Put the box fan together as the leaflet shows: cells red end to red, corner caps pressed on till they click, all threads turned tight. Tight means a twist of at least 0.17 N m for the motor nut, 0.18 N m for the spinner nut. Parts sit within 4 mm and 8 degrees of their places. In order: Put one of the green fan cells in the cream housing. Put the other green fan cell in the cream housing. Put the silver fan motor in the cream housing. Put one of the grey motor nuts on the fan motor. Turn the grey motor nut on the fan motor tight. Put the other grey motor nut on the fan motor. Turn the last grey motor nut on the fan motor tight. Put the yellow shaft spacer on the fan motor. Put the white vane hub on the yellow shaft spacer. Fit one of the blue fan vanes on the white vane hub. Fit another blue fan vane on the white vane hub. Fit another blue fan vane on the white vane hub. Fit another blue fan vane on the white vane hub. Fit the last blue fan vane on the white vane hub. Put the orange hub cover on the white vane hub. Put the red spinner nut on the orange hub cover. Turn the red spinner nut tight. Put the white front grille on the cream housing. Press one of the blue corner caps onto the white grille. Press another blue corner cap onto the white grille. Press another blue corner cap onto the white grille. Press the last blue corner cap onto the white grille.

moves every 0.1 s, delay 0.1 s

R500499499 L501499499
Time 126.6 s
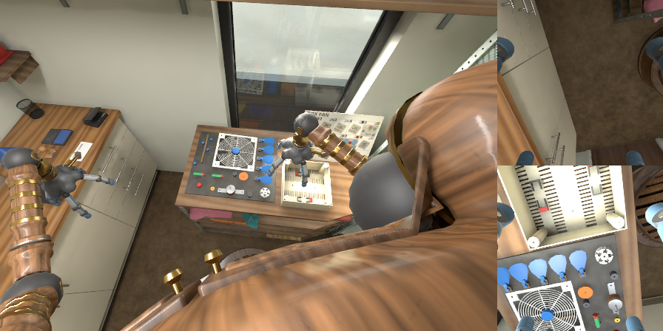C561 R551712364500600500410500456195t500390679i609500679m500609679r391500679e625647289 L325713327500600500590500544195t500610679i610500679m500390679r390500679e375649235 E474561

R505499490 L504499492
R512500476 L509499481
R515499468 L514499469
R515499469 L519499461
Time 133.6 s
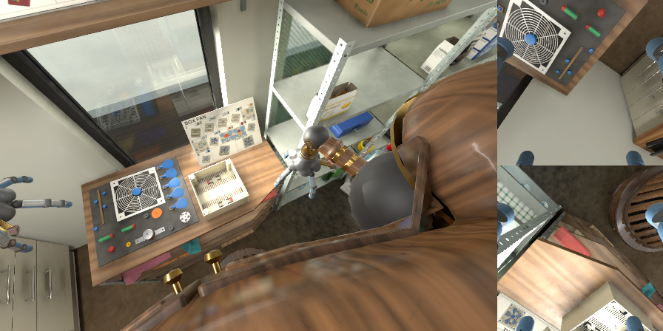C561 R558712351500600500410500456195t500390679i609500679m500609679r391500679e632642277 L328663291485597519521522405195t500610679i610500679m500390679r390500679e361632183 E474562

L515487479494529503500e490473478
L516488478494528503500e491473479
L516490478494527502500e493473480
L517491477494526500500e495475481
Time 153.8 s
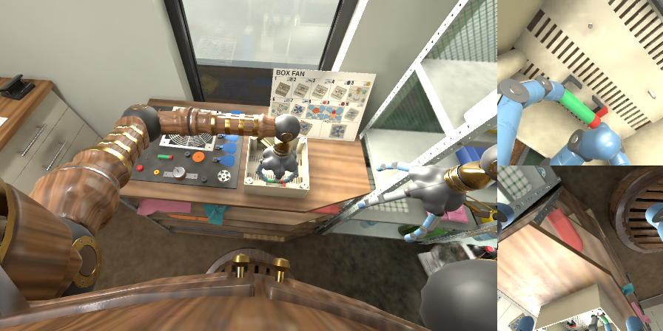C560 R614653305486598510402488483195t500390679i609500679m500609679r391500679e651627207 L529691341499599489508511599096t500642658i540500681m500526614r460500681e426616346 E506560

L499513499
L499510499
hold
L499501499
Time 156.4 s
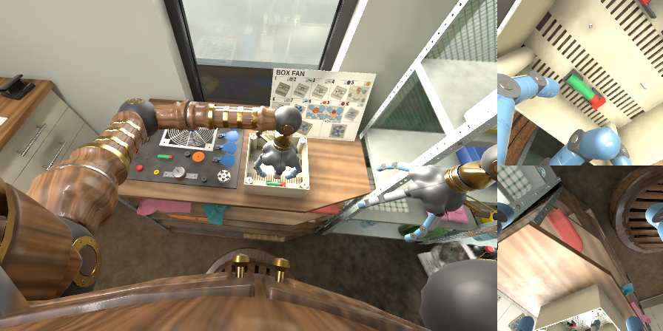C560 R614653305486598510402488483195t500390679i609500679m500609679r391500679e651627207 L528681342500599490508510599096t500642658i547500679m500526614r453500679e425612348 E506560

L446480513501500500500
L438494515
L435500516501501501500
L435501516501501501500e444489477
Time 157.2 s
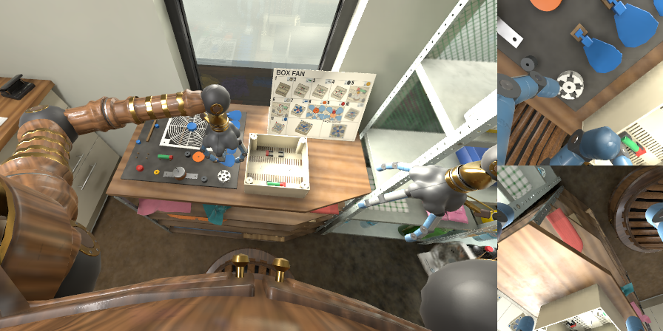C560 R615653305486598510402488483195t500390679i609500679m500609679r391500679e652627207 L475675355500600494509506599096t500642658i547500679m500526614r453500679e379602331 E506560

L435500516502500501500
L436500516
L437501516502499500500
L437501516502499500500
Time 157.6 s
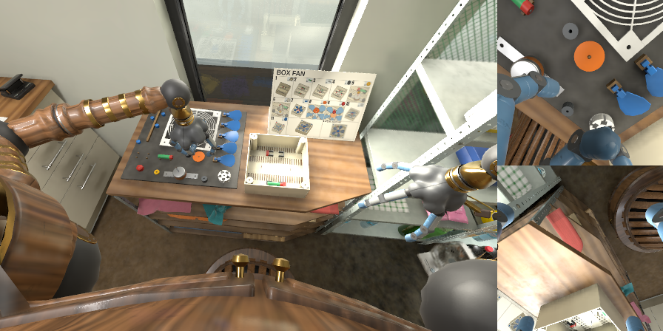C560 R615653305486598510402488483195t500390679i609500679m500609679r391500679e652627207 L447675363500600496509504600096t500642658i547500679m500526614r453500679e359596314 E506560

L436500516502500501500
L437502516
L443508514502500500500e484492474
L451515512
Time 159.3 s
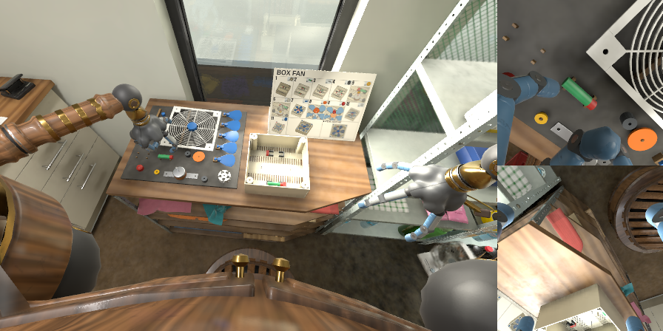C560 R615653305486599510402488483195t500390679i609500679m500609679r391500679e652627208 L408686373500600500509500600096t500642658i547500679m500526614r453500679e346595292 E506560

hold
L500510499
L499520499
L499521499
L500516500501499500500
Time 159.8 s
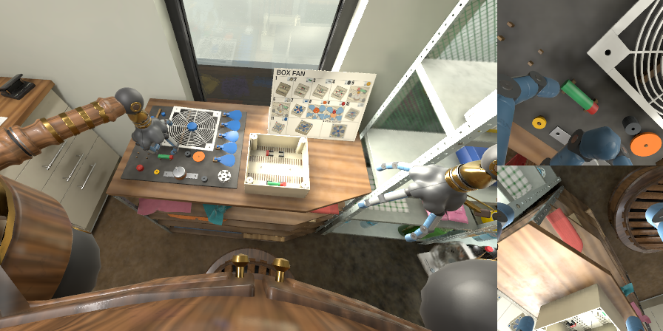C560 R615653305486599510402488483195t500390679i609500679m500609679r391500679e652627208 L408691373500600500509500600096t500642658i547500679m500526614r453500679e346597292 E506560

L501512499
L500508499
L500504499
hold
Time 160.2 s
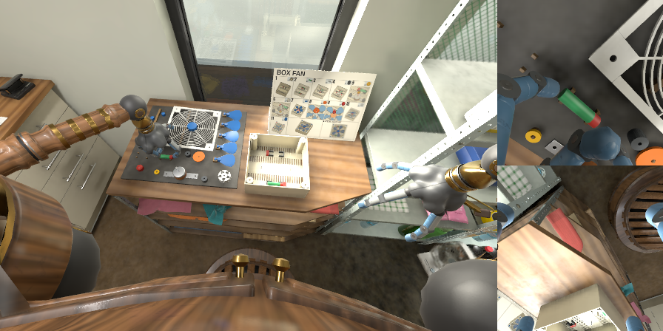C560 R615653305486599510402488483195t500390679i609500679m500609679r391500679e652627208 L408697373500600500508500600096t500642658i547500679m500526614r453500679e348601291 E506560

hold
hold
Li495500501r505500501
hold
Li494500501r505500501
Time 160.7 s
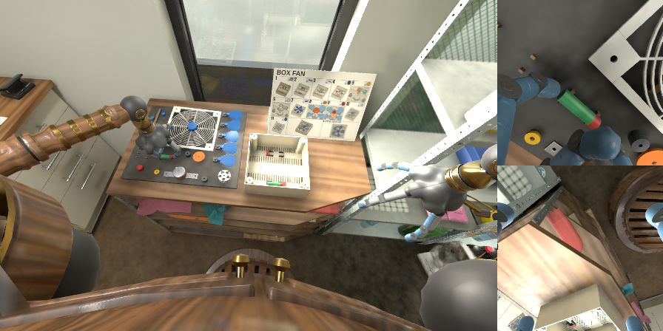C560 R615653305486599510402488483195t500390679i609500679m500609679r391500679e652627208 L408697373500600500508500600096t500642658i545500680m500526614r455500679e348601291 E506560

Li493500499r506500500
Li492500499r507500500
Li492500499r507500500
Li492500499r507500499
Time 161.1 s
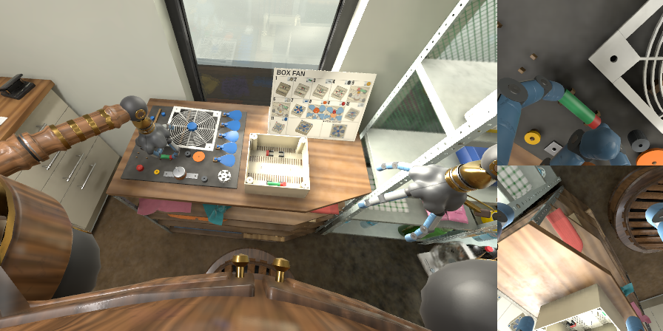C560 R615653305486599510402488483195t500390679i609500679m500609679r391500679e652627208 L408697373500600500508500600096t500642658i540500680m500526614r459500681e348601291 E506560

Li491500498r509500498
Li489500496r510500497
Li488500495r512500496
Li488500496
hold
L500499499
L500492499
L500482499
L500469499
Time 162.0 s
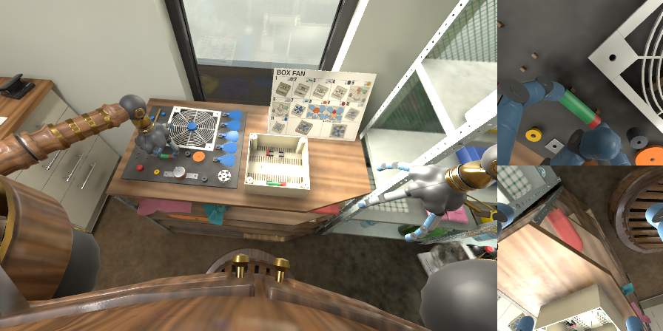C560 R615653305486599510402488483195t500390679i609500679m500609679r391500679e652627207 L408695373500600500508500600096t500642658i539500681m500526614r460500681e347600291 E506560

L504462499500497500500
L522467500500485500500
L539477501500472500500e512504522
L548488501501467500500
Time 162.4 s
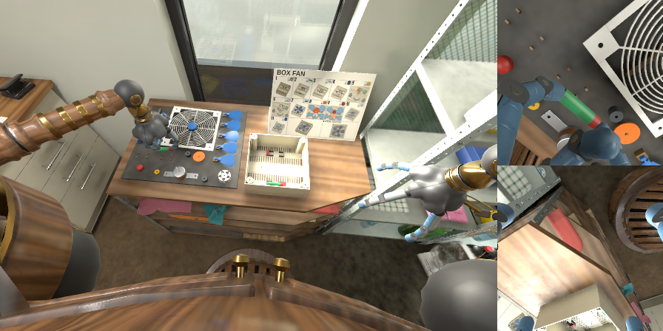C560 R615653305486599510402488483195t500390679i609500679m500609679r391500679e652627208 L414681374500600501492499600096t500642658i539500681m500526614r460500681e347595293 E506560

L549494501501466499500
L550496500501465499500
L551495500501464499500
L551495500501463498500
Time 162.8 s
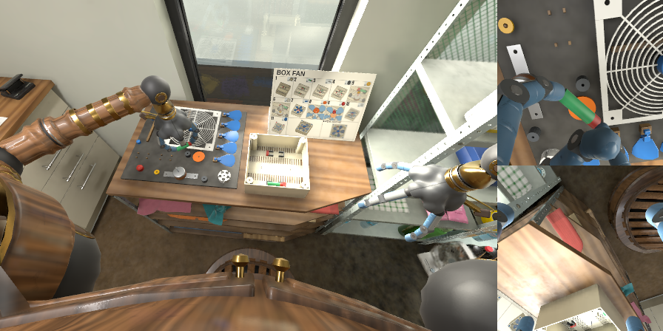C560 R615653305486599510402488483195t500390679i609500679m500609679r391500679e652627207 L436678374500600503441498581096t500642658i539500681m500526614r460500681e355604303 E506560

L551495501501463498500
L552495501501463498500
L553496501501463498500
L553496501502462498500e543522525
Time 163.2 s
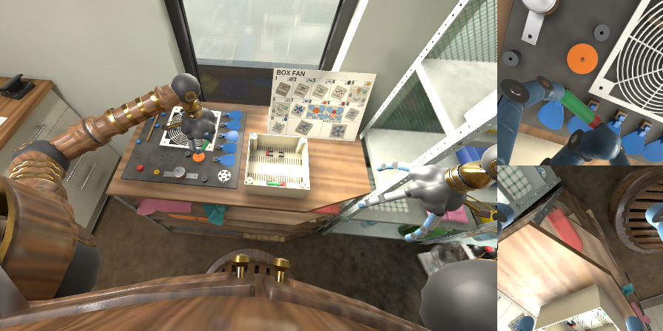C560 R615653305486599510402488483195t500390679i609500679m500609679r391500679e652627207 L460676375501600504406499535096t500642658i539500681m500526614r460500681e370616314 E506560

L554495501502461498500e546521523
L555495500502460497500e550522521
L556495500502460497500e552521518
L555495501502460496500e554519516
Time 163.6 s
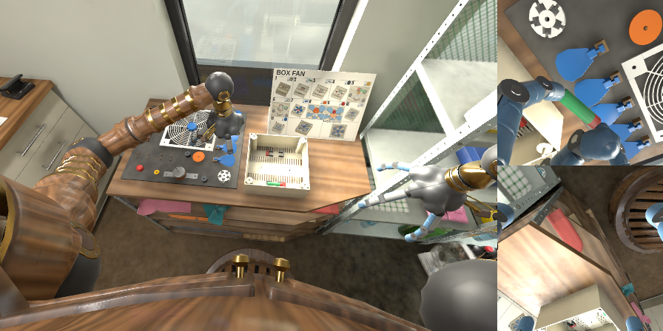C560 R615653305486599510402488483195t500390679i609500679m500609679r391500679e652627207 L484674376500600507404502474096t500642658i539500681m500526614r460500681e390626325 E506560

L555495501502460496500e554516514
L555495500502460496500e555513512
L555495500502461496500e555511509
L553498501502462495500e551505509
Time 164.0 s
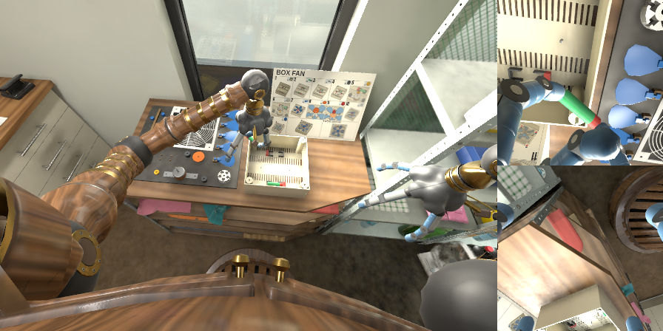C560 R615653305486599510402488483195t500390679i609500679m500609679r391500679e652627207 L509672377500600509438507422096t500642658i539500681m500526614r460500681e415633332 E506560

L549506501502464495500e539493513
L541515501502470496500e527488513
L527528501502480497500e517499503
L514536500502489497500e509511493
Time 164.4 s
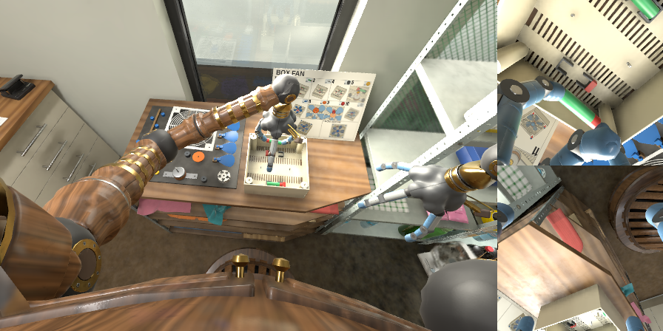C560 R614653305486599510402488483195t500390679i609500679m500609679r391500679e651627207 L530677378500599510484510402096t500642658i539500681m500526614r460500681e433632337 E506560

L505533500502495498500e502513490
L500525499e499509492
L498513500
hold
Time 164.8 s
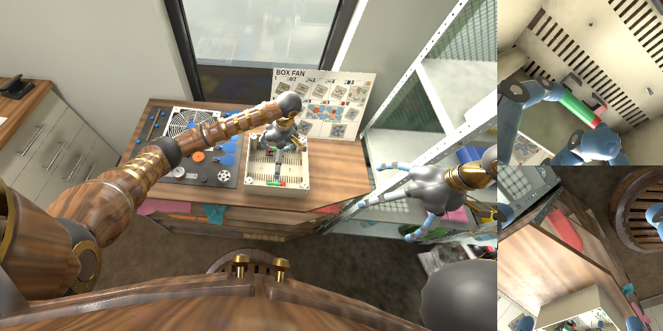C560 R614653305486599510402488483195t500390679i609500679m500609679r391500679e651627207 L533690378500599511492511401096t500642658i539500681m500526614r460500681e436636334 E506560

hold
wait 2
L498499499
hold
L498499499
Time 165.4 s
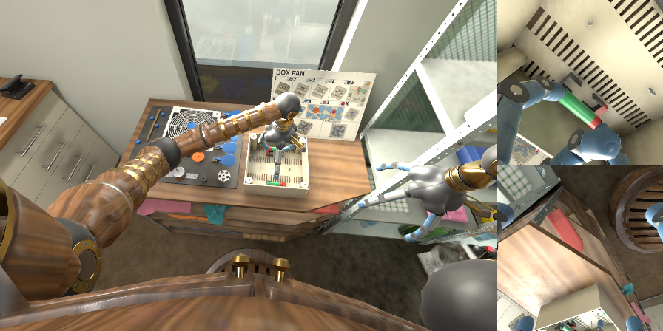C560 R614653305486598510402488483195t500390679i609500679m500609679r391500679e651627207 L533690379501599512492512401096t500642658i539500681m500526614r460500681e436636333 E506560

hold
hold
L500505498
L500511498
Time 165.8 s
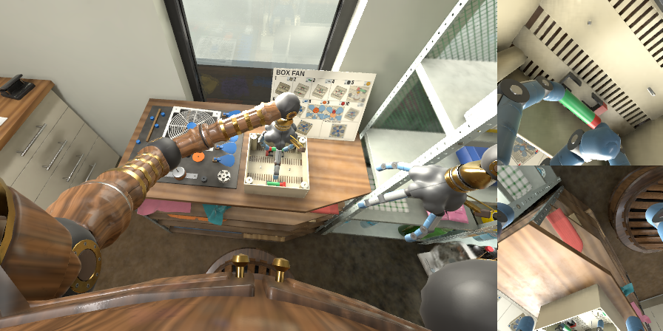C560 R614653305486598510402488483195t500390679i609500679m500609679r391500679e651627207 L533691379501599512492512401096t500642658i539500681m500526614r460500681e436636333 E506560

L500511498
L499508499
L499506499
L499505499
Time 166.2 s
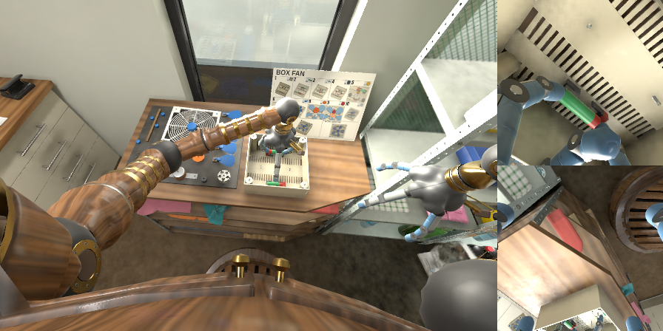C560 R614653305486598510402488483195t500390679i609500679m500609679r391500679e651627207 L533696378500599512492512401096t500642658i539500681m500526614r460500681e436638332 E506560

L499503499
hold
Lr511500497
Lr512500496
Li498500498r502500498
Li503500499r497500499
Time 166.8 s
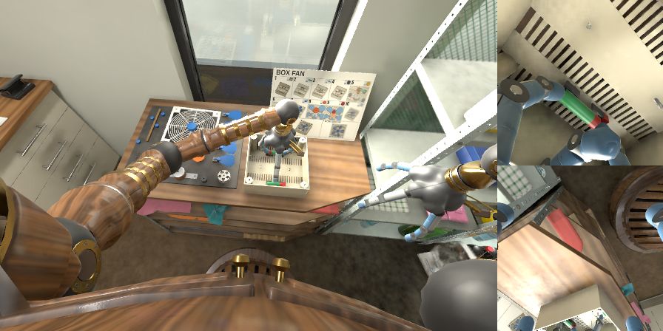C560 R614653305486598510402488483195t500390679i609500679m500609679r391500679e651627207 L533697378500599512491512401096t500642658i539500681m500526614r460500681e436639332 E506560

L499500499500501499500i505500499r495500499
Li507500499r493500500
Li505500500r490500501
Li501500501r491500502
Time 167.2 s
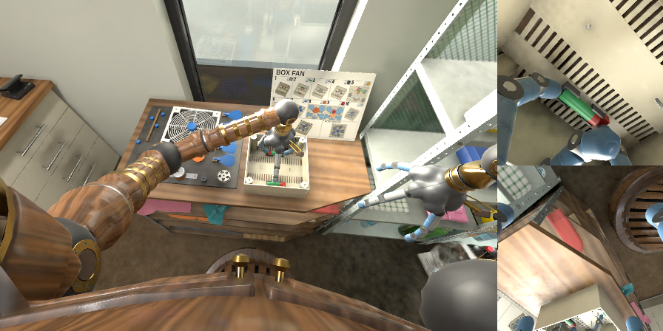C560 R614653305486598510402488483195t500390679i609500679m500609679r391500679e651627207 L533697378501599512491512401096t500642658i546500680m500526614r455500679e436639331 E506560

Li498500501r496500502
Li499500500r501500501
Li500500499r504500499
Li501500499r503500498
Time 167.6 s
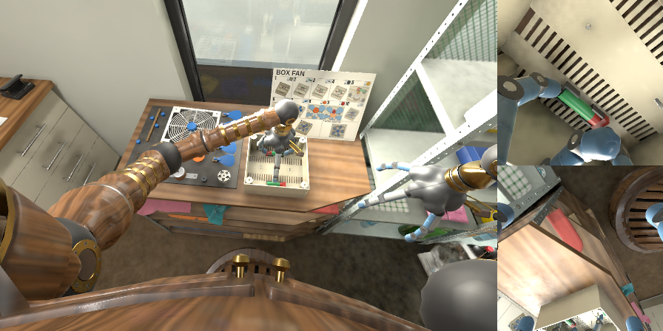C560 R614653305486598510402488483195t500390679i609500679m500609679r391500679e651627207 L533697378501599512491512401096t500642658i545500680m500526614r450500681e436639331 E506560

Li502500499r502500498
hold
hold
L499491497499500500500
L498482493497500500500
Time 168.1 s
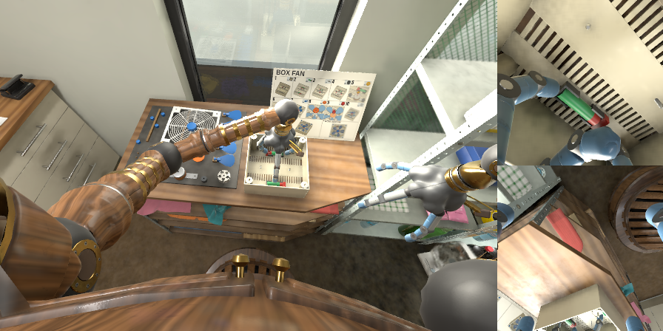C560 R614653305486598510402488483195t500390679i609500679m500609679r391500679e651627207 L533696378501599512491512401096t500642658i547500679m500526614r453500679e436639331 E506560

L498475486495500500500e502492506
L497473480493500501500e502491508
L497476482494500501500e501488511
L498482487495500501500e499485513
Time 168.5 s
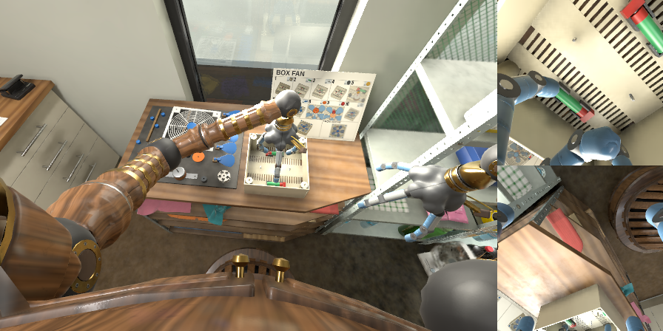C560 R614653305486598510402488483195t500390679i609500679m500609679r391500679e651627207 L532686371501600504491504401096t500642658i547500679m500526614r453500679e436636333 E506560

L498490493e500488509
Le501495504
L499500498
hold
